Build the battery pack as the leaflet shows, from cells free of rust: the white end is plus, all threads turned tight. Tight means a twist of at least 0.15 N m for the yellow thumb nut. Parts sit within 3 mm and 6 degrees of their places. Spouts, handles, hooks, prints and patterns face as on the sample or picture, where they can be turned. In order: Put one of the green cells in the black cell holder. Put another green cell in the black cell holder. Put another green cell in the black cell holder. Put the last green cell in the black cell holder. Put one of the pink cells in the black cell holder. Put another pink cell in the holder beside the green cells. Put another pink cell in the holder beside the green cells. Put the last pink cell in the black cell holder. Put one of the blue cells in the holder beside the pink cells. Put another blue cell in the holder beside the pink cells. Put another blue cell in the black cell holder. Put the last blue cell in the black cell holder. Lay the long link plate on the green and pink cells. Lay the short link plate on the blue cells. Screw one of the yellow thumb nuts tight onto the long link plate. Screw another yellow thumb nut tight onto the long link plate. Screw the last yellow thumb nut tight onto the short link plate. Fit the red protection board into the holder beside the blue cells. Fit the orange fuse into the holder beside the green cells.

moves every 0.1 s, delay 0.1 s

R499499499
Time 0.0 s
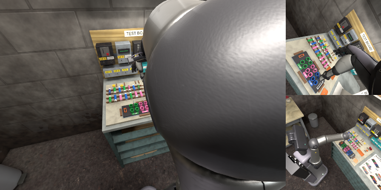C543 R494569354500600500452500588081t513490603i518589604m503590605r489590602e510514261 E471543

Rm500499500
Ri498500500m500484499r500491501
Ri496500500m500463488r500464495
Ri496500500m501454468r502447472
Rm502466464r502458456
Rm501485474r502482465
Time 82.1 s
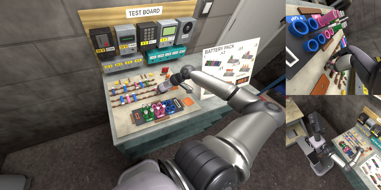C552 R527630350490595528405500467005t513527605i513552606m506536563r492534555e592578287 E475552

R493501504
R491500501t500498500i500503500
R489499505t500496499
R489500511i499503500
R492502512
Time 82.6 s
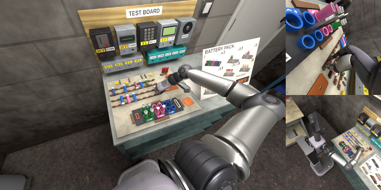C552 R525630352490595528405500467008t513524605i513554606m506536563r492534555e591574289 E475552

R495506509t500499500
hold
hold
hold
R499500500t500504500i501494500
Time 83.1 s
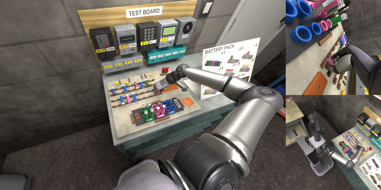C552 R523632354490595528405500467010t512523604i512555606m506536563r492534555e588570293 E475552

Rt500505500
Rt500505500i501493500
Rt500502500i500496499
R499498499499500499500t501505498i501493497m500500498r500500498
R499494500492500497500m500500497
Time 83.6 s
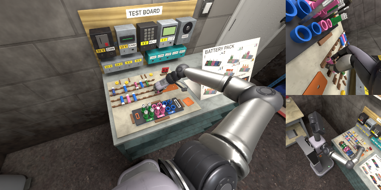C552 R523632355490595528405500467007t512524605i513551606m506536563r492534555e588570293 E475552

R500489500485500494500t501508498i501492498r500500497
R502488491480500493500m500500497
R505491482479500493500
R505494484479500493500m500500498r500501498
R503495493480500493500
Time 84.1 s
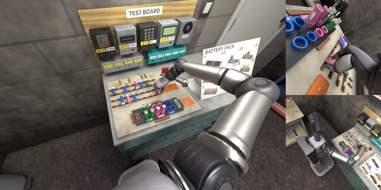C552 R525629350498600506405500467006t512525605i513550606m506536558r492534552e583564297 E475552

R499496502482500493500
R496496507485500494500
R494491510m500501499
R494486513
R493483516
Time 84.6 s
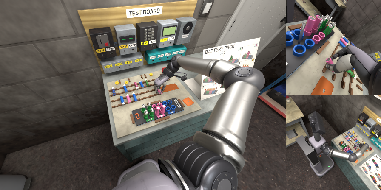C552 R525626352504599487405500467006t513525605i513550606m506537557r492535550e573560305 E475552

R492485519
R491488522
R491488522
R494476514
R498463505
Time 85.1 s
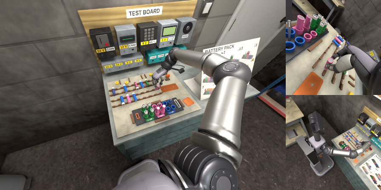C552 R522621360505599487405500467006t513525605i513550606m506537557r492535550e566558309 E475552

R500463499
hold
R500488497
hold
hold
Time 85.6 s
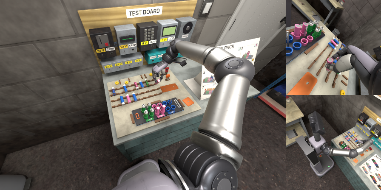C552 R522612360505599487405500467006t513525605i513550606m506537557r492535550e566555308 E475552

hold
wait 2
R497498490494504499500
R495496480488509499500
R493494466483513498500
R491492456481515498500
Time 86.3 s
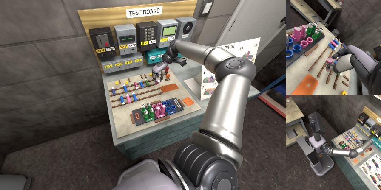C552 R521611357505598482404499470006t513525605i513551606m506537557r492535550e567555307 E475552

R490493449480516498500
R489495446480516498500
R489499445480516498500
R489504447480516498500
R491510457480516498500
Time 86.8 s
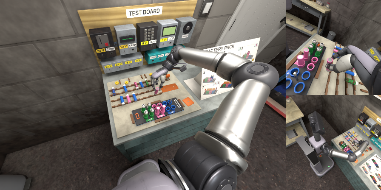C552 R518609339501591458400497491006t513525605i513551606m506537557r492535550e577555300 E475552

R493514469481515498500
R496512482486511499500
hold
R499503496496503500500
hold
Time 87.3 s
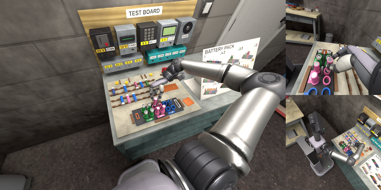C552 R515613326493579439400499509006t513525605i513551606m506537557r492535550e583559296 E475552

R499500499
hold
hold
R499502500498500500500
R499507501496500500500
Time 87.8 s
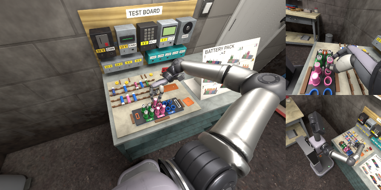C552 R515613326493578438401499511006t513525605i513551606m506537557r492535550e583559296 E475552

R499515501
R499521500
R499518500
hold
R500505499
